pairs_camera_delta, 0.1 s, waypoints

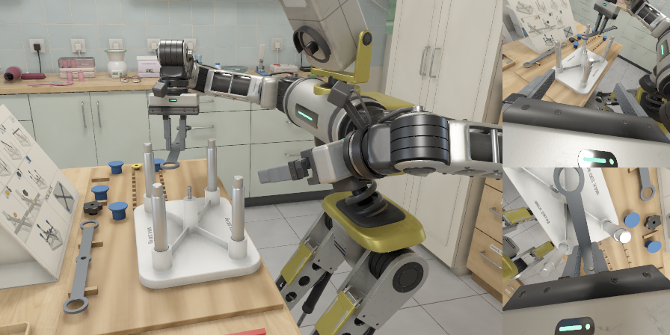R -178 -52 1009, -1 97 22, -100 0 -5, 21. L 67 -1 658, -61 13 78, 75 -22 62, 110. Base. Camera 507, 2 -94 -35

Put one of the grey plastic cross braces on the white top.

R: position x=+26 y=-11 z=-67 rotation rx=-0.1 ry=+7.9 rz=+2.9 grip=-21 | L: position x=-1 y=+0 z=+0 | base forward=+0 left=+0 turn_left=+0.0
